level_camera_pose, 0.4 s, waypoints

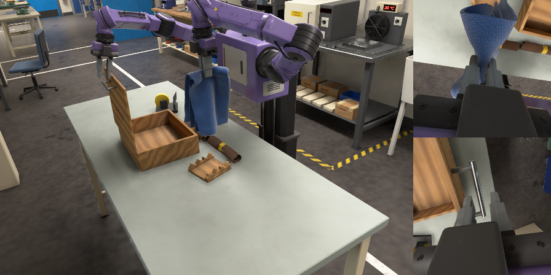R -434 383 1259, -20 97 -16, -86 -25 -44, 25. L -28 357 1105, 1 100 0, -49 1 87, 13. Base. Camera 1644, -4 48 87, 100 8 0
R391596565480597484414475456025 L493589526501600500451501587013 B500500500

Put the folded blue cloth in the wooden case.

R399587570471594479417465457025 L493589526501600500451501587008
